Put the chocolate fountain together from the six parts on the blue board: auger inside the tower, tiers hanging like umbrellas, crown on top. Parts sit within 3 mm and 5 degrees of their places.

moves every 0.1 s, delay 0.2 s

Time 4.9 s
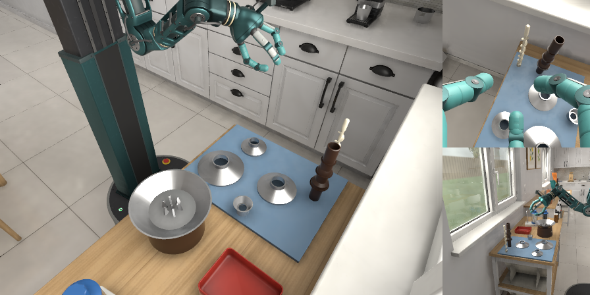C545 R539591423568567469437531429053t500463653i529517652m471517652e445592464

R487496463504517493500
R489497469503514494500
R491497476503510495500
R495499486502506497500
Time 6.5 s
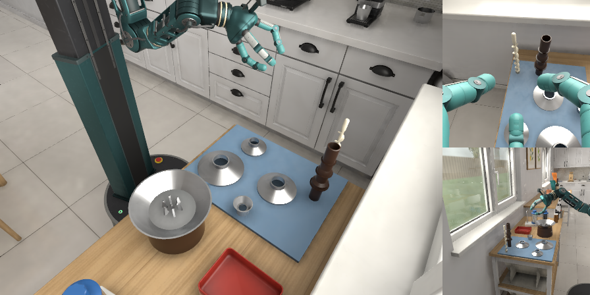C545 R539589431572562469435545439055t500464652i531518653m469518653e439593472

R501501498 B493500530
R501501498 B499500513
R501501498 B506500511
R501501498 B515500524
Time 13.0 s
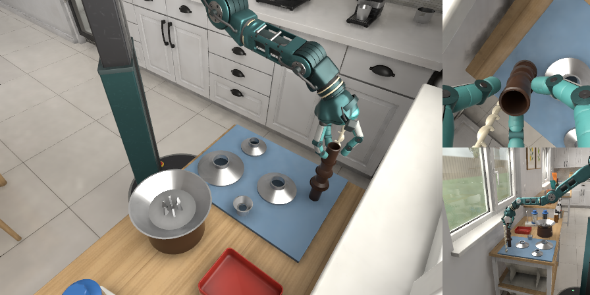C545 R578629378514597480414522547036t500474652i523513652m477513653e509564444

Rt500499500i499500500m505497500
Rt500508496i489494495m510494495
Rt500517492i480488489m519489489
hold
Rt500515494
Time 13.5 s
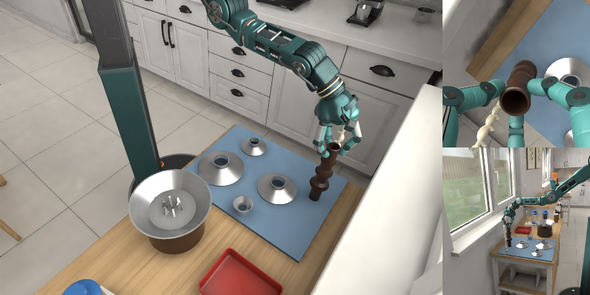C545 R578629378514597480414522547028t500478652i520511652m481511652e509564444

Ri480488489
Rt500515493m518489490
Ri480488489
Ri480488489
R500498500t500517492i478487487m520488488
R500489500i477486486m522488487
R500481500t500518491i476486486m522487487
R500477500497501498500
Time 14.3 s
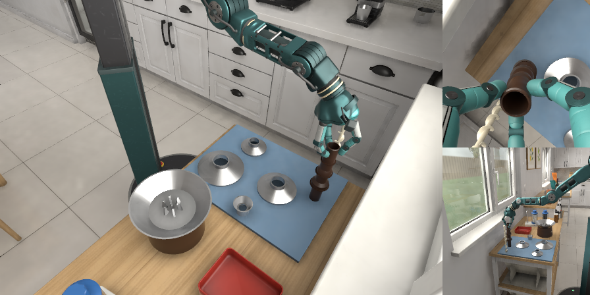C545 R578628378514597480414522547027t500479652i519511652m481511652e509564444

R497476500494500496500t500520490i475485484m524486485
R488477500491500492500t500521490i473484483m526485484
R477477498488501490500i473484483
R466477497486502489500i473484483
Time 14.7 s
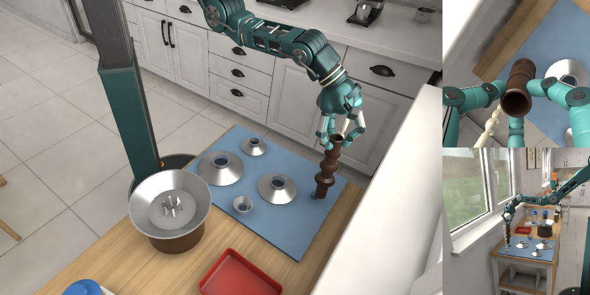C545 R578619378518595475415528545027t500479652i519511652m481511652e504571449

R459476495486503489500i473484483
R455477494486504489500
R453477493487504490500
R452478492488505493500
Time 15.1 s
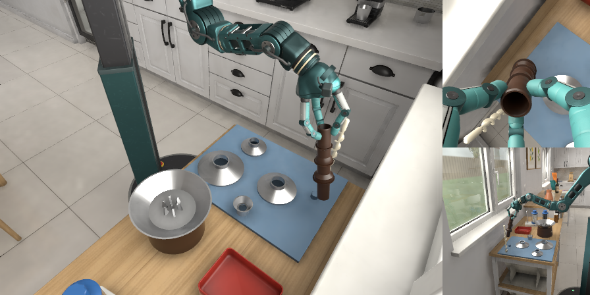C545 R563609376531584457423549541027t500480652i519511652m481511652e488584459

R452479491490506494500
R452480490493506496500
R451481488496505498500
R451483486499505501500
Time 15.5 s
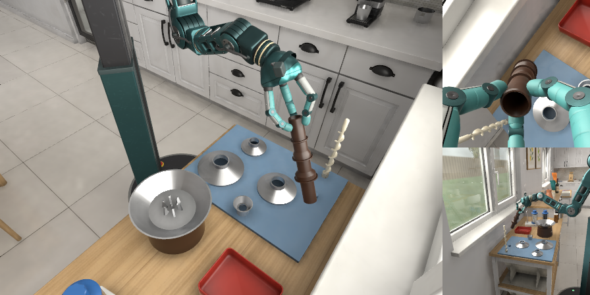C545 R544600372536573442432564537027t500480652i519511652m481511652e477589467

R452485484502505503500
R452485482505505504500
R452486481508504505500
R452488480511503507500
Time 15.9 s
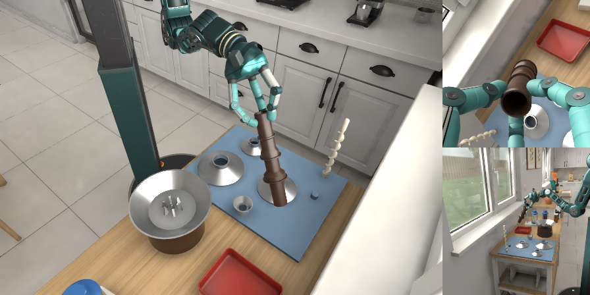C545 R523593366531573439434562541027t500480652i519511652m481511652e472589463

R453489479514503508500
R454491479516502508500
R457494480516501508500
R463497483516501508500
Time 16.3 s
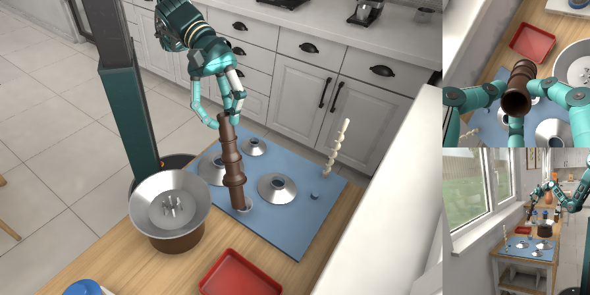C545 R503588358521585452431548554027t500480652i519511652m481511652e469582448

R472499487516500507500
R484500492513500506500
R493500497509500504500
R499500500505500502500i473484483m526486484
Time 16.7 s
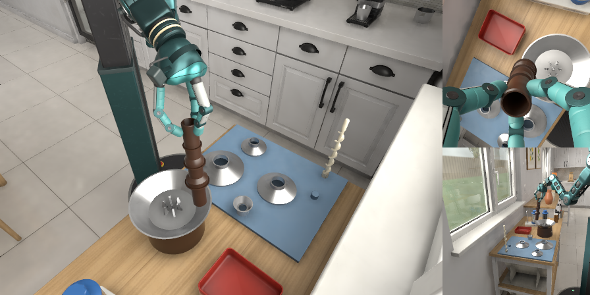C545 R488588352511596473427527563027t500480652i519511652m481511652e466572433

R500500500501500501500i473484483m526486484
Ri473484483m526486484
Ri473484483m526486484
R498499501i473484483m526486484
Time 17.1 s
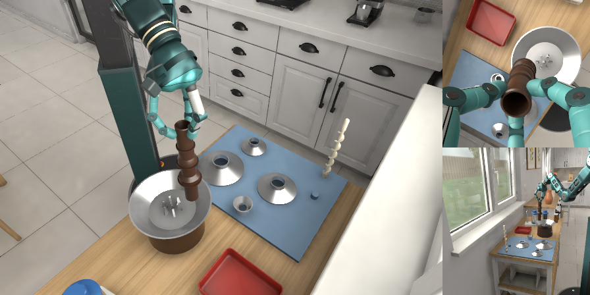C545 R487588351508597479426520564027t500480652i519511652m481511652e467570431

R489502501501500500500i473484483m527486484
R478505502i473484483m527486484
R470508502501500500500i473484483m527486484
R468510503501500500500i473484483m527486483
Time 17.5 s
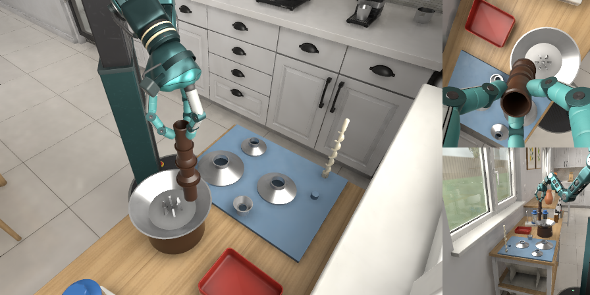C545 R485589351508597479426520564027t500480652i519511652m481511652e464570432

R476513502i473484483m527487484
R489514501501500500500i473484483m527487484
R497509500i473484483m527487483
R500503500i473484483m527487483
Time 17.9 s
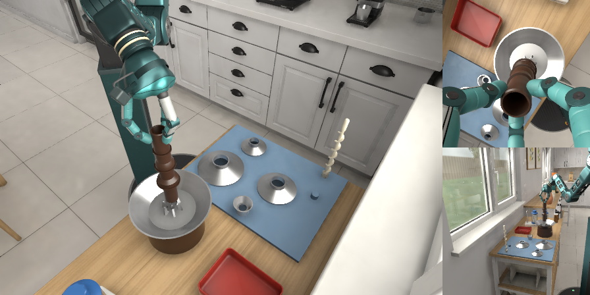C545 R473594352509598480426519565027t500480652i519511652m481511652e460572433

R501500501500500501500i473483483m527487484
Ri473483483m527487484
Ri473484483m527487483
R499499500i473484483m527487483
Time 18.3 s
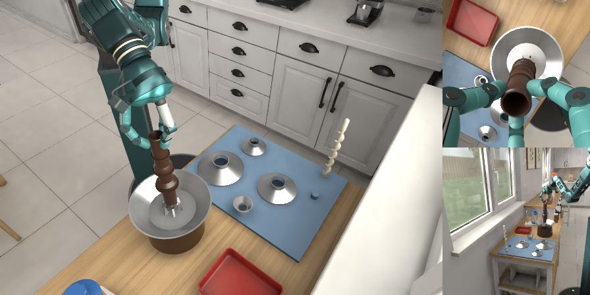C545 R474596352508598481426518565027t500480652i519511652m481511652e460572434

Ri473484483m527487483
R500501500i473484483m527487483
R500504500i473484483m527487483
R500506501i473483483m527487483
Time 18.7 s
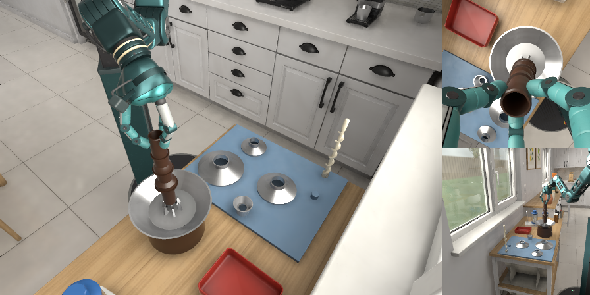C545 R473596352508598481426518565027t500480652i519511652m481511652e460572433

R500506501i473483483m527487483
R500506500i474483483m527487483
R500506500500500499500i474483483m527487483
R500507500i474483483m527487483
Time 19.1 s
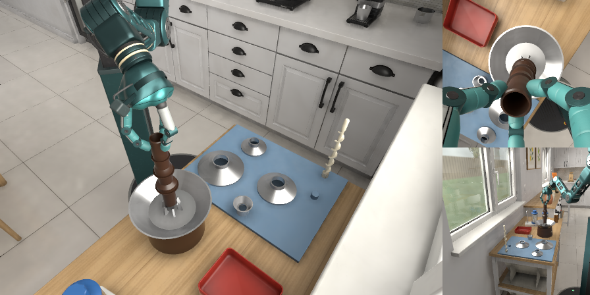C545 R473598352508598481426518565027t500480652i519511652m481511652e460573434

R500508501i473483483m527487483
R500509501t501520489i474483483m527487483
R500509500t501520489i474483483m527487483
R500507500i474483483m527487484
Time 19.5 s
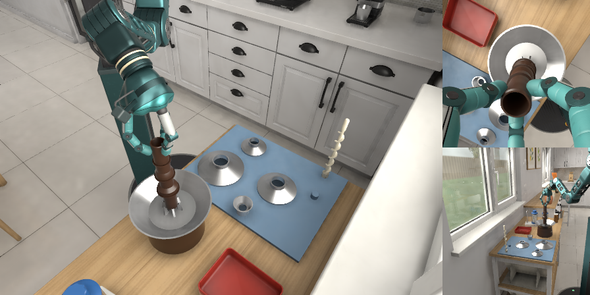C545 R473601352509598481426519565027t500480652i519511652m481511652e460574436

Rt501520490i473483483m527487484
Rt501520490i473483483m527487484
Rt501520490i473483483m527487484
Rt501520490i473483483m527487484
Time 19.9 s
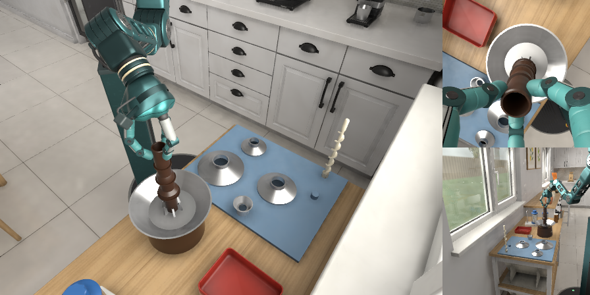C545 R473604352508598481426519565027t500479652i519511652m481511652e460574436

Rt500510495i486491493m515493493
Rt500500499i499500500m501500500
Rt500499500i501500500m499500500
Rt500499500i501501500m499501500
Rt500499500i501501500m499501500
Rt500498500i502501500m498501500
Rt500491500i507504500m493504500
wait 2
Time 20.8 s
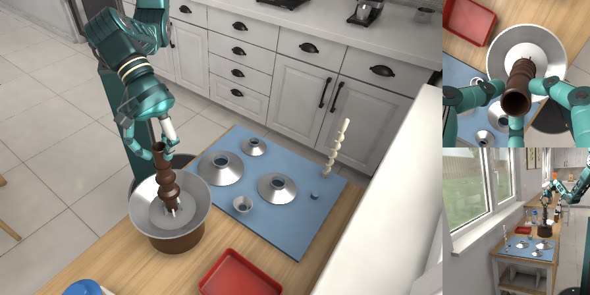C545 R473604352508598481426519565034t500475652i523513652m478513652e460574436

hold
hold
hold
R500487500
R501475501499500500500t500501501i498499500m503499500
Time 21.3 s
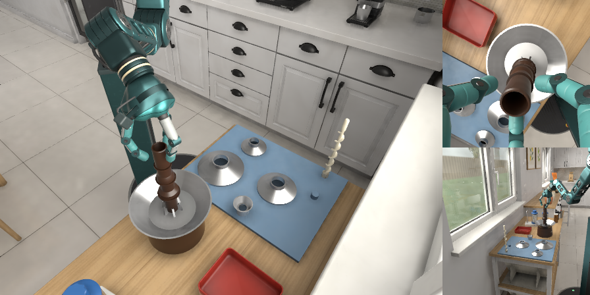C545 R473604352509598481426519565048t500468652i528516652m472516652e460574436

R503472502494500499500t500504501i496498500m504498500
R508478505489499497500t500501500i499499500m501499500
R518484511485498496500t500505498i493496498m507496498
R529488517483498495500t500502500i498499500m501499500
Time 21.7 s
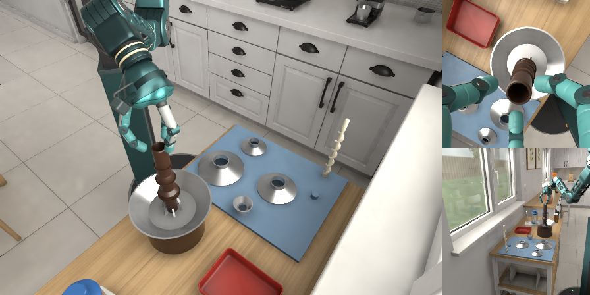C545 R474595353510597476426523563043t500470653i526515652m474515652e460575437

R540493522482497495500t500504500i496498499m504498499
R546495525482497495500t500507498i492496497m508495497
R548497525484496494500t500499501i501501501m499501501
R549499525486496494500t500497501
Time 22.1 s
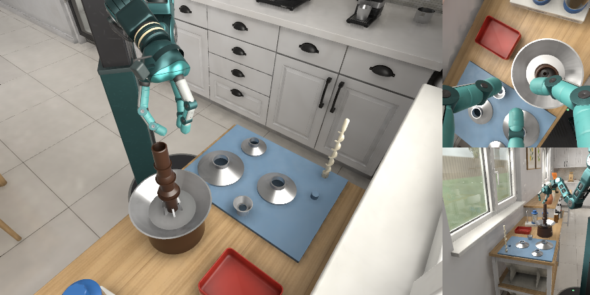C545 R488590359517587453426543552035t500474652i522513652m478513652e465585453

R549501524488495494500i505503502
R549502524490495495500
R549503523492494496500
R549505522494493496500
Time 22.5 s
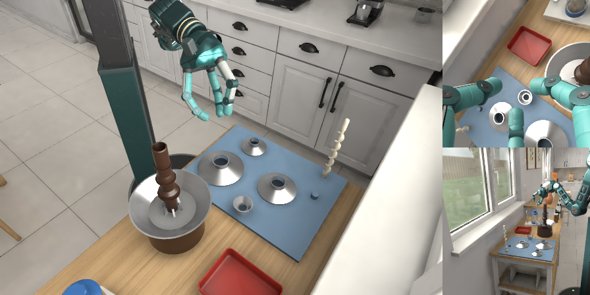C545 R508589369527574439428558538038t500472653i524514652m477513653e469591468

R550507521497492496500
R550508520499492497500
R550508519501492499500
R550509518503492500500
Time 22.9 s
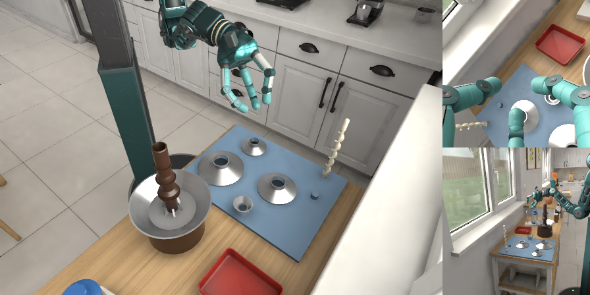C545 R529591378537568437428564527039t500472653i524514652m476514653e471592474

R551510517504492501500
R551512516506492503500
R551513515508492505500
R550513514509493507500
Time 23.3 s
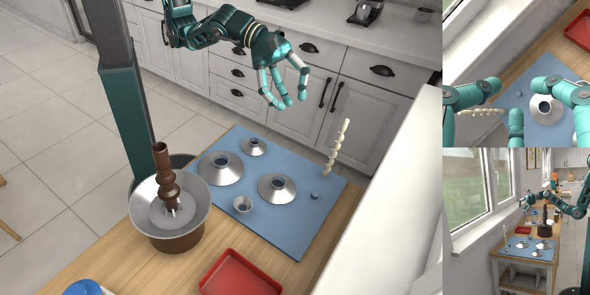C545 R551595386542571444424562521039t500472653i524514652m476514653e478590471

R550514514510494508500
R551515514512494510500
R549516513513494511500
R546515512513495512500
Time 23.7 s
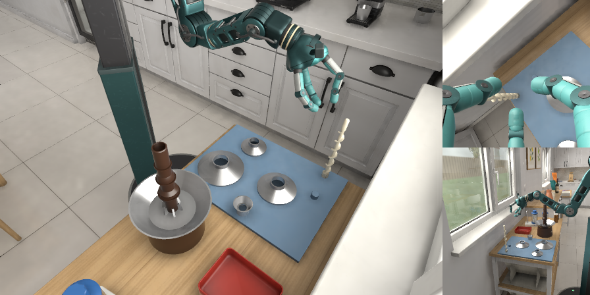C545 R572602393539582459416550522039t500472653i524514652m476514653e493584463

R538516510513497513500
R530515508513498512500
R517513505510499510500
R507509502507499507500
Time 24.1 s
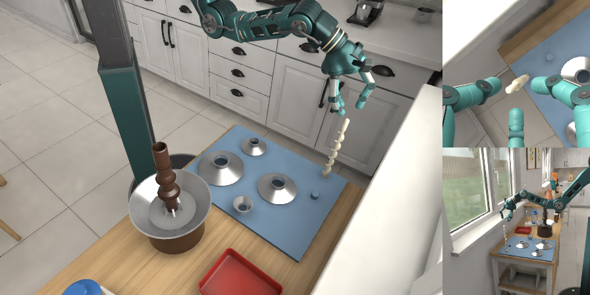C545 R590609398524594477407529524039t500472653i524514652m476514653e510570454

hold
R499501500502500501500
hold
hold
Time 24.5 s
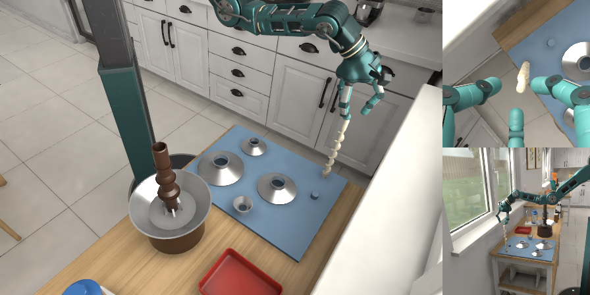C545 R593613399516598486405519525039t500472653i524514652m476514653e514565451

R499509500t500503500i498499500m503498500
R499518501t500505500i496497500m505497500
R498521501t500505500
R499517501t500505500i496497500m504498500
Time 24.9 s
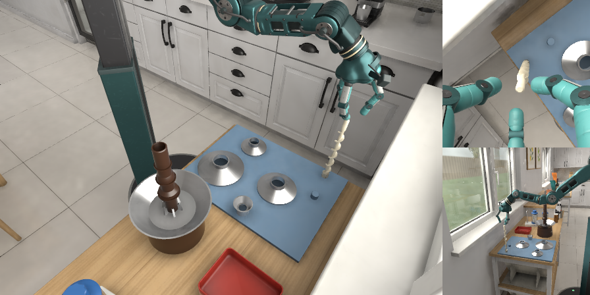C545 R592615399515598487405518525036t500474653i523514652m478513653e514565451

R500511500t500502499i497498499m503498499
Rt500506497i492495496m509495496
R500500500t500501499i499499499m502499499
Rt500504499i496498498m504498498
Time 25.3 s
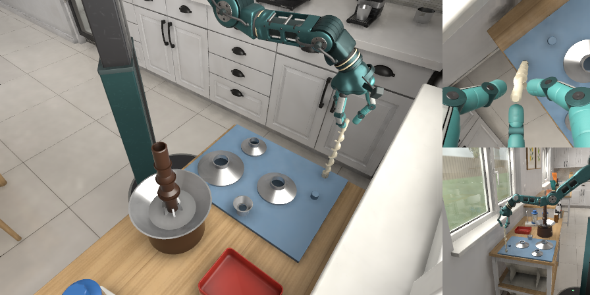C545 R592621399516598487405518525025t500479652i519511652m483510652e514565451

Rt500498502i502501502m498501502
Rt500501502i500500502m501499502
Rt500502501i500500502
Rt500504500i497498500m504498500
Rt500505500i496498500m505497500
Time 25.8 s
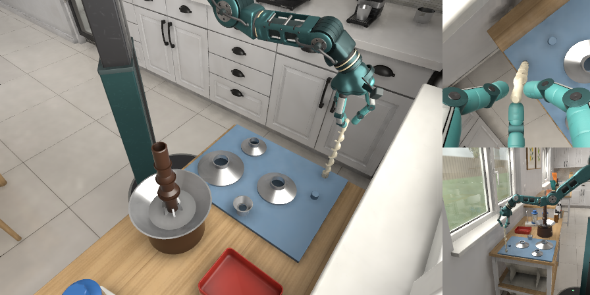C545 R592621399516598487405519525019t500482653i516509652m486508652e514566451

Rt500505500i496498500
Rt500505500i496498500
Rt500502499i498499499m503498498
Rt500508495i490494494m511494493
